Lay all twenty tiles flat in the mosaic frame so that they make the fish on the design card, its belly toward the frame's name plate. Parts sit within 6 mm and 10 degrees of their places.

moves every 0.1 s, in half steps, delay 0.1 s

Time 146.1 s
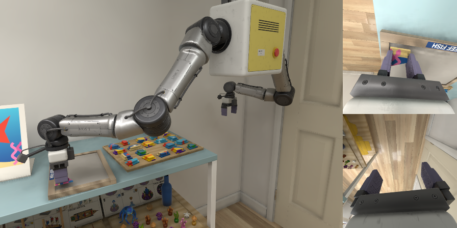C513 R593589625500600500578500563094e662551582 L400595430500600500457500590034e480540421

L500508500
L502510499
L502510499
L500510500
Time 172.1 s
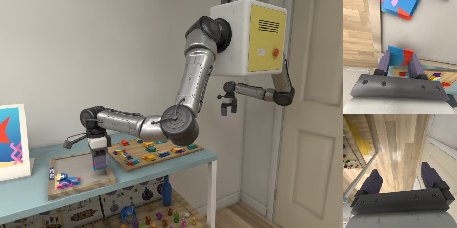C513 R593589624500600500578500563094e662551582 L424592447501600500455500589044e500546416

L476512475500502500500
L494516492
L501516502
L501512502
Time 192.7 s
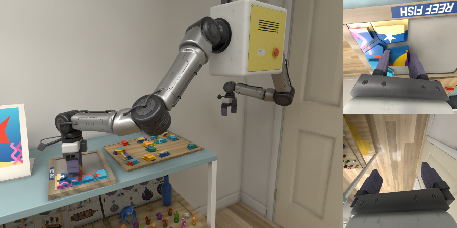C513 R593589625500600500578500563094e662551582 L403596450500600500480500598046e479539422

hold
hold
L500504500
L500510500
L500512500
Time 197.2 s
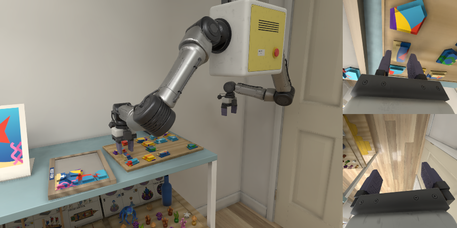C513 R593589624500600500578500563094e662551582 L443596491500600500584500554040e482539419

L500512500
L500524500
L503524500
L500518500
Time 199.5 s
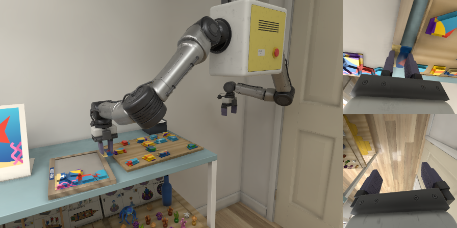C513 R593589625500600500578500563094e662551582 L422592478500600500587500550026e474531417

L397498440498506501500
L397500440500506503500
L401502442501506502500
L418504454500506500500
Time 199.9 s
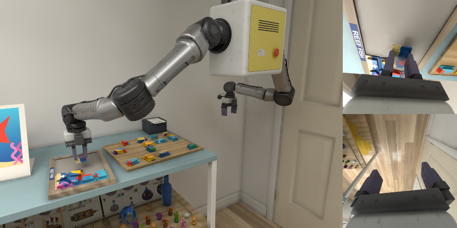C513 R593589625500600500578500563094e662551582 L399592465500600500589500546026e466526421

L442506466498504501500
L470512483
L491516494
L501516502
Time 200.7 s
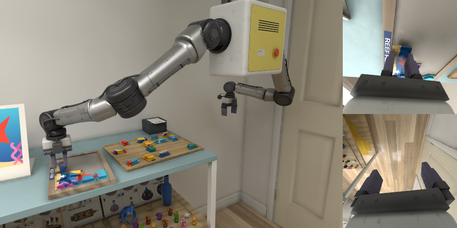C513 R593589625500600500578500563094e662551582 L386595457500600500590500543026e460526429

hold
L501502502
L501506502
L503510500
L500512500
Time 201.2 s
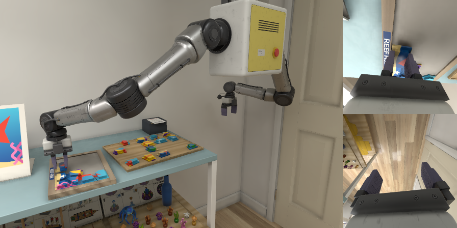C513 R593589625500600500578500563094e662551582 L386596457500600500590500543026e460526429

L500510500
L500508500
L499508498
L499508496
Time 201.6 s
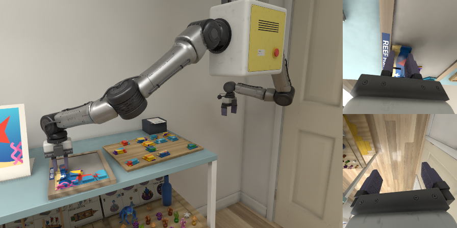C513 R593589625500600500578500563094e662551582 L387599457500600500590500543026e460527430

L499508496
L499506496
hold
hold
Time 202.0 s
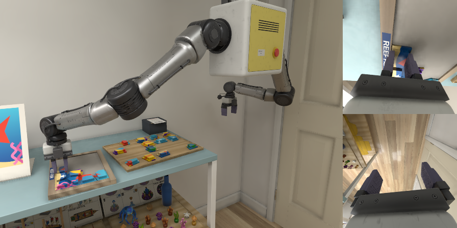C513 R593589625500600500578500563094e662551582 L386600456500600500590500543026e460528431

L500500500500500500510
L500500500500500500504
hold
hold
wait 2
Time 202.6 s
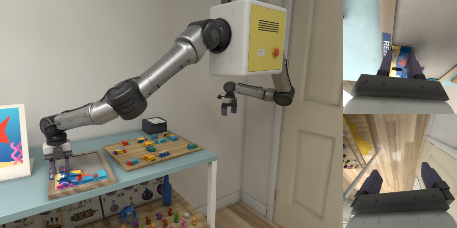C513 R593589625500600500578500563094e662551582 L386600456500600500590500543036e460528431

hold
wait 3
L500476500
L505456504
L527460522
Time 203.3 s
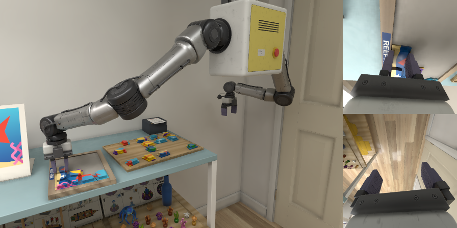C513 R593589625500600500578500563094e662551582 L386598456500600500590500543030e460527430

L555482546500498500523
L583496570499496498500
L596500585502496499500
L604500592502496499500
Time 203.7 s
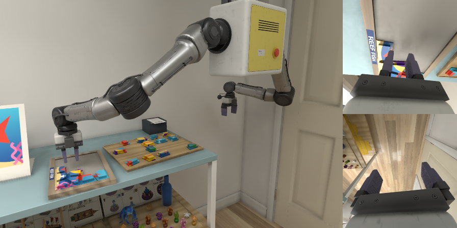C513 R593589624500600500578500563094e662551582 L397593465500600499589501545030e464526423

L604502592500494500500e530536503
L604502592500494500500e528542514
L604502592502496499500e527544522
L604500592500496497500
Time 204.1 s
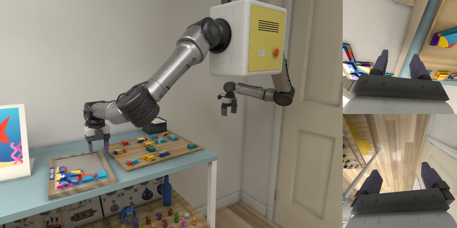C513 R593589624500600500578500563094e662551582 L419593485499600500588501548053e470533423

L604502592500494497500
L604500592
L603500590500496500500
L603502590500494500500
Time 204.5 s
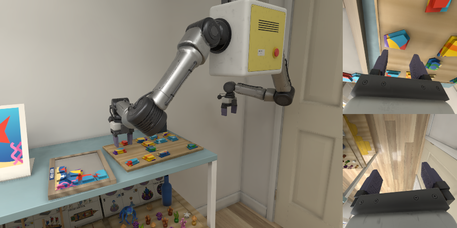C513 R593589625500600500578500563094e662551582 L441593505500600500586500551053e475543431

L600502587
L581504572502496499500
L558506551
L529510526
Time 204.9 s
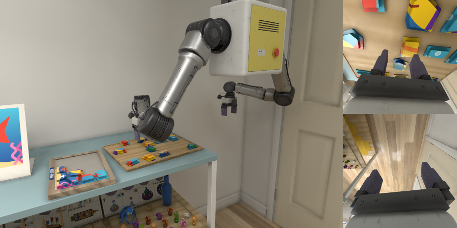C513 R593589625500600500578500563094e662551582 L462593524500600500584500554053e481554444

L510514507
L499514498
L499512498
hold
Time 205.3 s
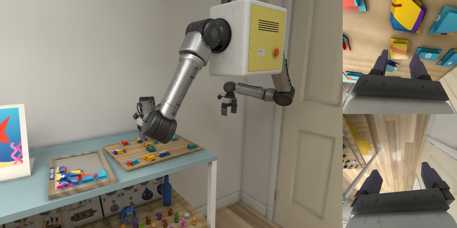C513 R593589624500600500578500563094e662551582 L465596527500600500584500554053e484556447

hold
hold
L500512500
L500524500
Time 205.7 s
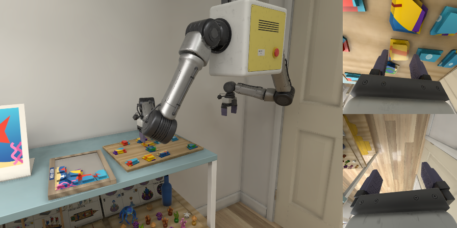C513 R593589625500600500578500563094e662551582 L465597527500600500584500554053e484556447

L500526500
L500518500
L500510500
hold
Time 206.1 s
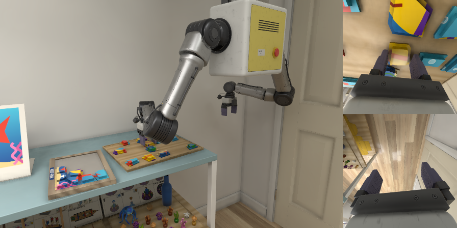C513 R593589624500600500578500563094e662551582 L465601527500600500584500554053e485556447

hold
L500500500500500500483
hold
hold
hold
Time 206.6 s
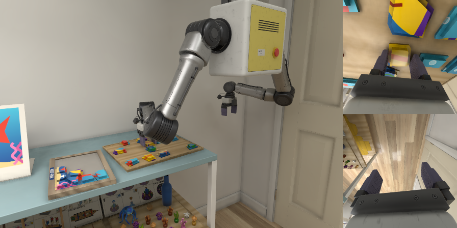C513 R593589625500600500578500563094e662551582 L465602527500600500584500554049e485556448

hold
hold
L500498500500500500496
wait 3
L500476500
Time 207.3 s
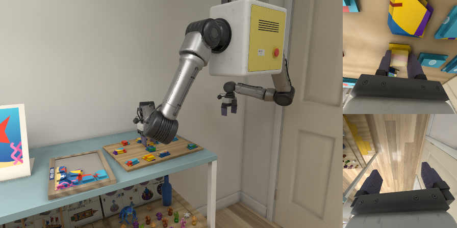C513 R593589625500600500578500563094e662551582 L465602527500600500584500554040e485556448

L496454498
L477456480500502500500
L455470456e481476464
L432482433500504500500
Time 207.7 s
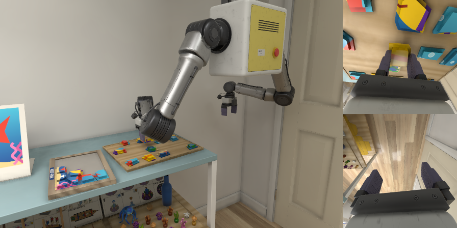C513 R593588625500600500578500563094e662551582 L462594524500600500584500554040e482555446

L418492421500506500500
L411496414498506501500
L409498416498506501500
L411500414500506500500
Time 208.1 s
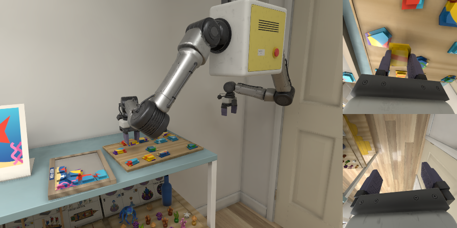C513 R593589624500600500578500563094e662551581 L447592509500600500586500551040e477545433

L412500416500504500500
L411498414500504500500e485458464
L409498416498506501500
L411500414498506501500
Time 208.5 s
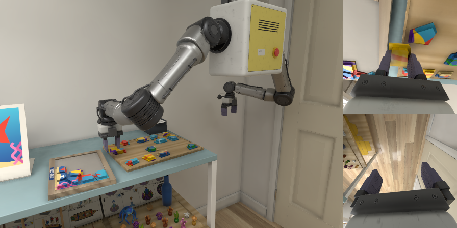C513 R593589624500600500578500563094e662551581 L426592488501600500588499547040e473535423

L411500414501506502500
L412500416501506502500
L414500419498504501500
L431502434498504501500
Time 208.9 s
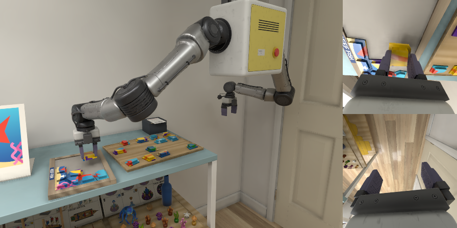C513 R593589624500600500578500563094e662551581 L407592470500600501590500543040e468527419

L450506453
L475514476
L492516493
L501514502
